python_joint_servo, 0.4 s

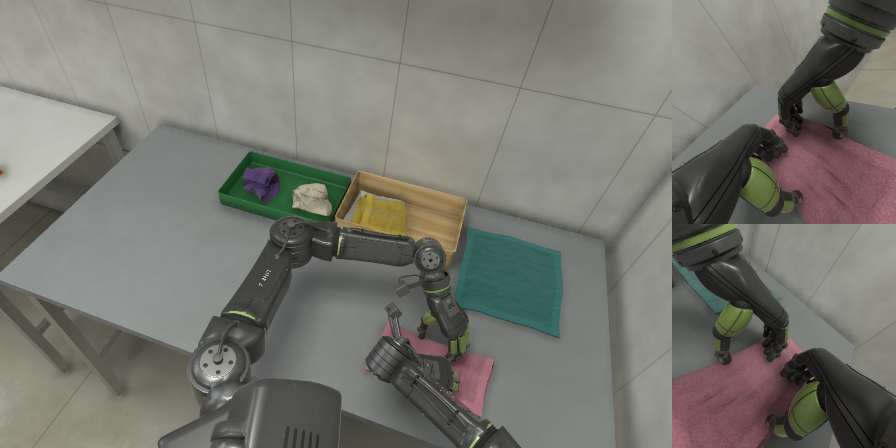R joints 92 -6 -97 97 57 -102 133, 429 114 34, 9 14 -99, 88 -48 1, 57, tips 15 11 124, 21 83 125, 4 83 126, -13 83 122, -28 85 109. L joints 86 47 -88 84 121 -67 -45, 491 165 36, -18 -5 -98, -21 98 -1, 57, tips 15 -11 124, 21 -83 125, 4 -83 125, -12 -83 122, -28 -86 109. Torso joints 292. Base. Camera 41 -132 972, 34 58 -74, 88 -48 3
right.servo_j([1.605, -0.102, -1.684, 1.688, 0.992, -1.773, 2.313])
right.gripper.move(0.057)
right.move_thumb(0.015, 0.011, 0.124)
right.move_index(0.021, 0.083, 0.125)
right.move_middle(0.004, 0.083, 0.126)
right.move_ring(-0.013, 0.083, 0.122)
right.move_little(-0.028, 0.085, 0.109)
left.servo_j([1.494, 0.822, -1.532, 1.469, 2.105, -1.177, -0.784])
left.gripper.move(0.057)
left.move_thumb(0.015, -0.011, 0.124)
left.move_index(0.021, -0.083, 0.125)
left.move_middle(0.004, -0.083, 0.125)
left.move_ring(-0.012, -0.083, 0.122)
left.move_little(-0.028, -0.086, 0.109)
torso.move(0.292)
base.move(0.000, 0.000, 0.000)

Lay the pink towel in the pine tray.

right.servo_j([1.542, -0.104, -1.692, 1.672, 0.930, -1.775, 2.303])
right.move_thumb(0.015, 0.011, 0.125)
right.move_ring(-0.013, 0.084, 0.122)
right.move_little(-0.028, 0.086, 0.109)
left.servo_j([1.479, 0.819, -1.571, 1.460, 2.113, -1.135, -0.816])
left.move_middle(0.004, -0.082, 0.125)
torso.move(0.293)
